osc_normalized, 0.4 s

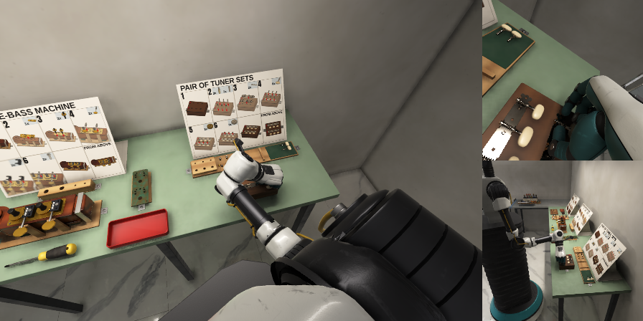R 348 -412 41, 7 -10 -99, -39 -92 6, 8, tips 18 29 107, 18 61 108, 7 44 71, -10 41 62, -21 39 57. Base. Head -38 52. Camera 50 -51 747, 49 -38 -78, -62 -79 0

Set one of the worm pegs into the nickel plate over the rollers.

[0.068, -0.129, 0.090, -0.013, 0.016, 0.294, 0.87, 0.000, 0.033, -0.006, 0.000, 0.000, 0.000, -0.006, 0.000, 0.009, 0.000, -0.001, 0.010, -0.002, 0.001, 0.007, 0.000, 0.000, 0.000, 0.000, 0.000]
